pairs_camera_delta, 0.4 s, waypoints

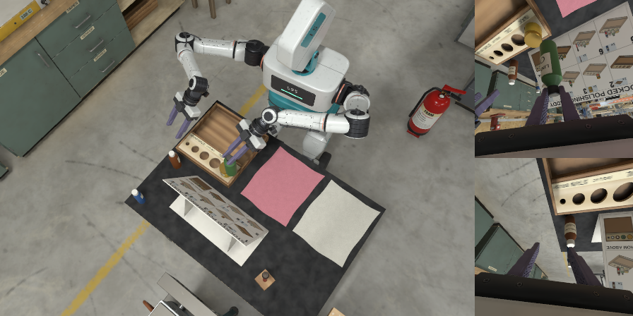R -275 -125 1709, -47 65 60, 56 74 -36, 68. L -37 3 1561, -63 62 47, 50 78 -38, 25. Base. Camera 1698, -5 -41 -91

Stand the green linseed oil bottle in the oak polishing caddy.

R: position x=+0 y=+0 z=+0 rotation rx=-0.1 ry=+0.0 rz=-0.1 | L: position x=-69 y=-50 z=+39 rotation rx=+0.1 ry=+1.3 rz=+4.4 grip=-25 | base forward=+0 left=+0 turn_left=+0.0
